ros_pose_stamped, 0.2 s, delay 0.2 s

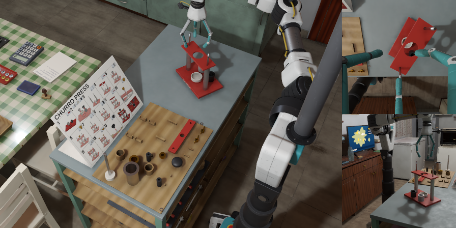R 553 -444 301, 0 -1 -100, -50 -86 0, 79, tips 0 -47 199, 40 23 199, -39 23 199. Base. Camera -22 767 1461, 31 -54 -78, -87 -50 0
pose: {position: {x: 0.5532, y: -0.4445, z: 0.3009}, orientation: {x: 0.965, y: -0.261, z: 0.002, w: 0.002}}
gripper: {position: 0.0793}
thumb: {thumb_x: 0.0000, thumb_y: -0.0468, thumb_z: 0.1994}
index: {index_x: 0.0399, index_y: 0.0229, index_z: 0.1991}
middle: {middle_x: -0.0393, middle_y: 0.0225, middle_z: 0.1993}
base: {forward: 0.0000, left: 0.0000, turn_left: 0.000}

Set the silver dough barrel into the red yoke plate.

pose: {position: {x: 0.5453, y: -0.3256, z: 0.2783}, orientation: {x: 0.965, y: -0.261, z: 0.000, w: 0.000}}
gripper: {position: 0.0796}
thumb: {thumb_x: 0.0000, thumb_y: -0.0458, thumb_z: 0.1998}
index: {index_x: 0.0405, index_y: 0.0230, index_z: 0.1997}
middle: {middle_x: -0.0399, middle_y: 0.0236, middle_z: 0.2000}
base: {forward: 0.0000, left: 0.0001, turn_left: 0.000}
